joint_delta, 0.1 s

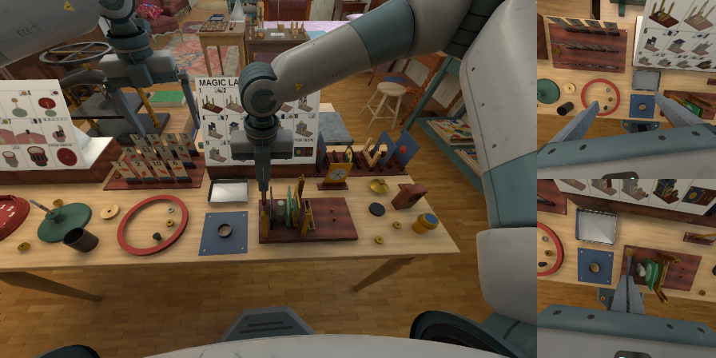R joints 114 17 -108 120 -75 70 98, 461 -17 195, 0 0 -100, -4 -100 0, 2. L joints 105 41 -85 103 -76 102 -106, 583 219 309, 0 0 -100, 18 -98 0, 128. Torso joints 694. Base. Camera 134 -5 608, 65 -5 -76, -8 -100 0

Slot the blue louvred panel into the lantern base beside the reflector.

R466489465506445469523498 B500500500
